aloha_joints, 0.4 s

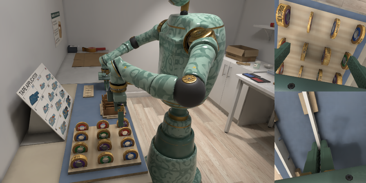R joints 56 53 -76 93 91 -88 154, 443 -317 34, 0 0 -100, 100 5 0, 4. L joints 65 60 -70 118 110 -112 96, 399 276 170, 0 0 -100, -6 100 0, 110. Torso joints 382. Base. Camera 448 948 602, -17 -89 -43, -99 17 4
[1.132, 1.042, -1.217, 2.064, 1.925, -1.948, 1.668, 1.00, 0.975, 0.928, -1.327, 1.631, 1.587, -1.531, 2.683, 0.04, 0.382, 0.000, 0.000, 0.000]

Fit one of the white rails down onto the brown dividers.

[1.132, 1.042, -1.217, 2.063, 1.924, -1.947, 1.667, 1.00, 1.066, 0.970, -1.318, 1.747, 1.699, -1.665, 2.752, 0.00, 0.382, 0.000, 0.000, 0.000]
